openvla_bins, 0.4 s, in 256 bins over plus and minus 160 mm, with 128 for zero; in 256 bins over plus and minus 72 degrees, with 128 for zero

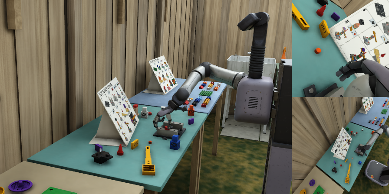R 88 160 1781, -4 97 25, -100 -1 -10, 49, tips 14 8 105, 20 69 105, 5 69 106, -8 33 55. Base. Camera 651, 4 -97 -25

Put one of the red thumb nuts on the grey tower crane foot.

122 124 143 128 106 122 144 127 129 128 128 128 128 128 128 128 128 128 128 128 128 128
